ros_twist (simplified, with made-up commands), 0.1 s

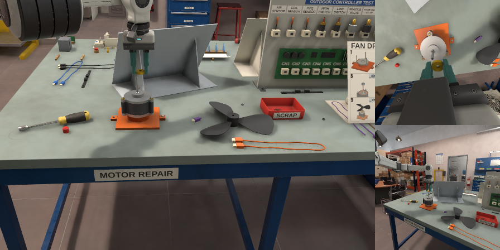R 803 -42 1074, 0 -1 -100, 21 -98 1, 29. Base. Camera -211 -298 1479, 86 8 -51, 11 -99 4

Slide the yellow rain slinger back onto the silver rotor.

twist: {linear: {x: 0.015, y: 0.022, z: -0.045}, angular: {x: 0.00, y: 0.00, z: 0.00}}
gripper: {position: 0.000}
cmd_vel: {linear: {x: 0.000, y: 0.000}, angular: {z: 0.00}}
